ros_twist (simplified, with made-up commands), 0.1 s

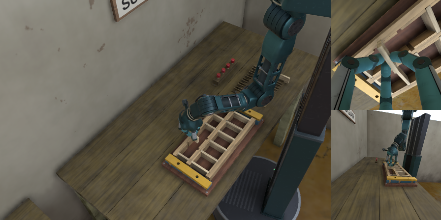R 331 211 117, -2 -8 -100, -100 -10 3, 10, tips 0 -12 151, 14 8 153, -10 6 151. Base. Camera 42 968 1260, 30 -57 -77, -92 -39 -7

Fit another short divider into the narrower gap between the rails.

twist: {linear: {x: -0.015, y: 0.056, z: -0.028}, angular: {x: 0.02, y: 0.00, z: 0.27}}
gripper: {position: 0.000}
thumb: {thumb_x: 0.000, thumb_y: 0.000, thumb_z: 0.000}
index: {index_x: 0.000, index_y: 0.000, index_z: 0.000}
middle: {middle_x: 0.000, middle_y: 0.000, middle_z: 0.000}
cmd_vel: {linear: {x: 0.000, y: 0.000}, angular: {z: 0.00}}
